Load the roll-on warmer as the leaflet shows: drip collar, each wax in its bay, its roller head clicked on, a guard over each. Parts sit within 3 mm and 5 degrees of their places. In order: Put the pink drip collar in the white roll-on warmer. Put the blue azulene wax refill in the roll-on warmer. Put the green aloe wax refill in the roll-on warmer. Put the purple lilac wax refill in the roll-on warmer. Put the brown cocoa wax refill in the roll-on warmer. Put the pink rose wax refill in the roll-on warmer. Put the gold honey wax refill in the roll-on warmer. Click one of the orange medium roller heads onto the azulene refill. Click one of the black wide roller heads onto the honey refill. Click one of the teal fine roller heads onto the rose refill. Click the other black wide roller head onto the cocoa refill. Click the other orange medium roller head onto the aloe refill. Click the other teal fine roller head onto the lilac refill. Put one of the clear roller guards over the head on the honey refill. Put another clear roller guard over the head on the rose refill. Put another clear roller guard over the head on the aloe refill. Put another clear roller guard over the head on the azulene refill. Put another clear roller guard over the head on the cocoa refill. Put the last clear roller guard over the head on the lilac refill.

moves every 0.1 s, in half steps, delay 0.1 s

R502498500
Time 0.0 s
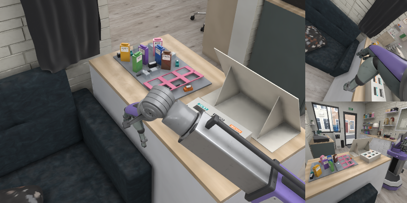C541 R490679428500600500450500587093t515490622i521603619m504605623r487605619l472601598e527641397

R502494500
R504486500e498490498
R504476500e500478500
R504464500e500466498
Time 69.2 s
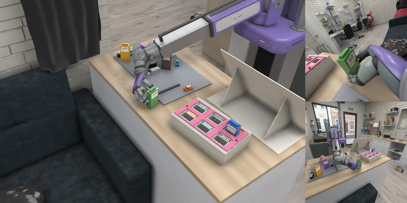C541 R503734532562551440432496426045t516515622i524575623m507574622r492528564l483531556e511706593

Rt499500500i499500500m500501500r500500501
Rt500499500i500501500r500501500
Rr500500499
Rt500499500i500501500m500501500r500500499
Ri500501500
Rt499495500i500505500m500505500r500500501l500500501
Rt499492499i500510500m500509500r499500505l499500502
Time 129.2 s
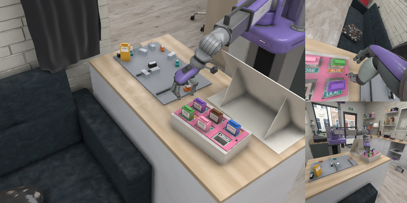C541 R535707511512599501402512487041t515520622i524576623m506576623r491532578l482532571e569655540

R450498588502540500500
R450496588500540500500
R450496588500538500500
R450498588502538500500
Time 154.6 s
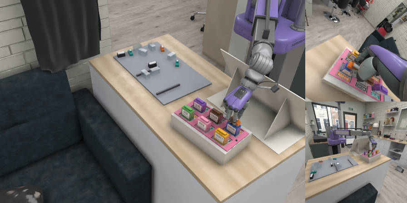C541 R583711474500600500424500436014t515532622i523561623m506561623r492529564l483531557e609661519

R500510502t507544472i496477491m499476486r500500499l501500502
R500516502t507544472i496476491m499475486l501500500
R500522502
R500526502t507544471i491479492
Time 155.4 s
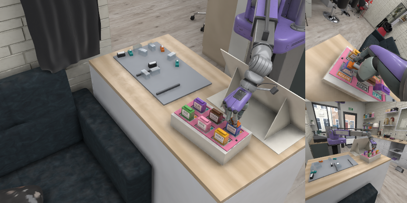C541 R583713474500600499423499436012t514533621i527559622m507560622r492529564l483531557e609664519

R500514502i495476491
R498500502
R498490502
R498484502
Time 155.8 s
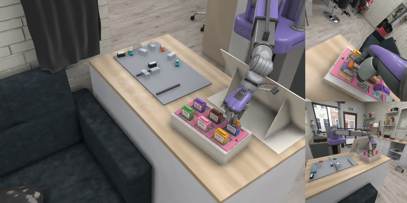C541 R583713474500600500424500436012t513533621i523560622m507561622r492529564l483531557e609662519

R498480504
R498480504
R500486502
hold
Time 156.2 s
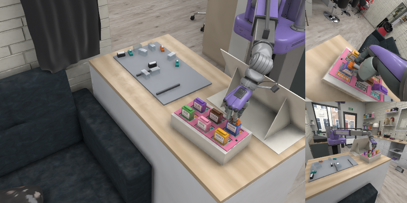C541 R583710474500600500423500436012t514533622i523559622m507561623r492529564l483531557e609660519

hold
hold
R500504502
R500512502
R500514502
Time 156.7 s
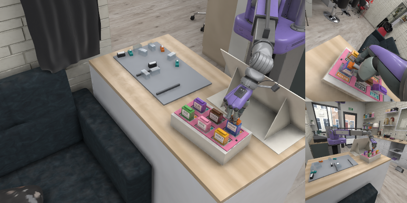C541 R583710474500600500423500436012t514533622i523559622m507561622r492529564l483531557e609660519

R500510502t507536481i497482494m498481491
Rt502514495i499494498m499493497r500500499l501500500
R500500504t500499500i501500500m500501500r500500501l501500500
Ri501501500r499500500l500500501
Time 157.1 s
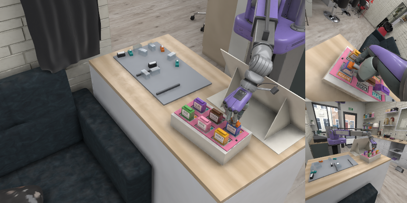C541 R583713474500600500424500436014t514532622i522560622m507561623r492529564l483531557e609662519

Rm500501500r500500499l500500501
Rt500500499i500501500r500500499l500501500
Rt500498499i500502500m500503499l501500500
Rt500494499i500507500m500507499r500500503l500500504
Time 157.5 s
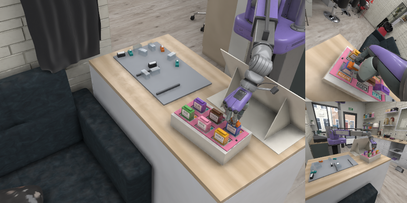C541 R583713474500600500424500436018t514530622i523562623m507563623r492529565l483531557e609662519

Rt501493500i500509500m500510500r499501505l500500505
Rt501496501i500506500m500506501r499501505l500501506
R500494502m500501501l500501509
R498478504r500501503
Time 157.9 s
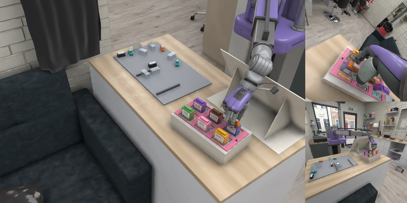C541 R583713474500600500424500436032t514524622i523570623m507572623r491530571l482531564e609662519

R495460508500502500500r500501503
R480440527500508500500t500501500r500501503l500501504
R463434551500516500500r500501503
R447456574500524500500r500500502
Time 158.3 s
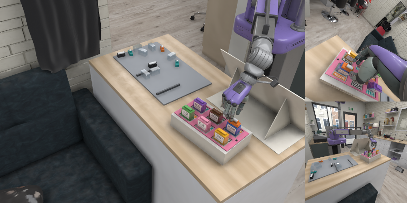C541 R580702479500600500420500440031t515524622i523570623m507571623r492531576l481532569e607654523

R434486589500528500500r500500502
R428504595500530500500m499500500l501500501
R427510597500532500500
R428512595500532500500
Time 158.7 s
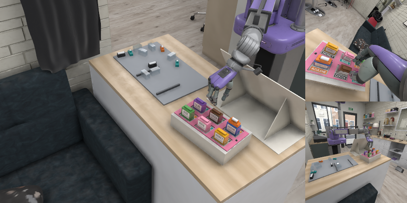C541 R568701495501600499411500455031t515524622i523570623m506571623r492531578l482532570e601653533

R427514597502532502500
R429514597502532502500
R429514597502532500500
R428514595500532500500
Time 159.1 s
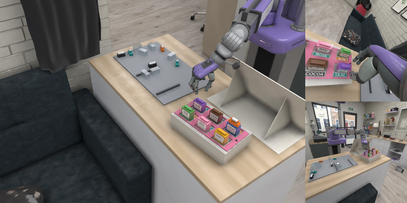C541 R551705516501600499402501479031t515524622i523570623m506571623r492532578l482532570e590656548

R428514595500532502500
R429512597502532502500
R428512595502530500500
R427512597502532500500
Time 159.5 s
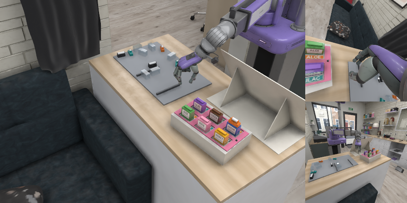C541 R536708536501600499400501501031t515524622i523570623m506571623r492532578l482532570e579658560

R428514595500532502500
R430514595500532502500
R429514597502530500500
R427512597502530500500
